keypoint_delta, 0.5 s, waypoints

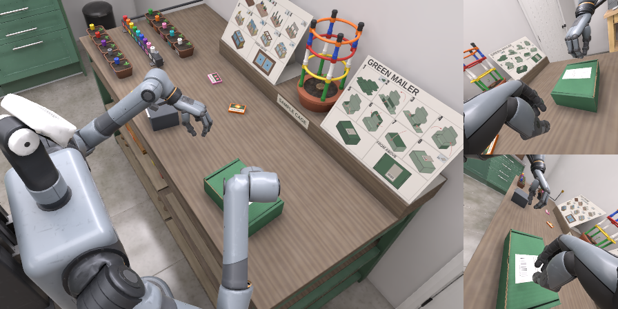R 64 875 610, 0 100 6, -9 -6 99, 8, tips 17 35 123, 25 60 124, 6 59 124, -13 40 67. L -96 869 858, 17 97 -20, -98 18 5, 18, tips 17 -29 124, 25 -64 124, 6 -64 125, -13 -40 66. Base. Camera 1819, 2 75 66, 100 -2 0

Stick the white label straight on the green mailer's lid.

R560486419498501523507494531t500500500i500500500m500501500r500500500 L500500500496500500505498499t500500500i500500500m500500500r500500500 B500500500
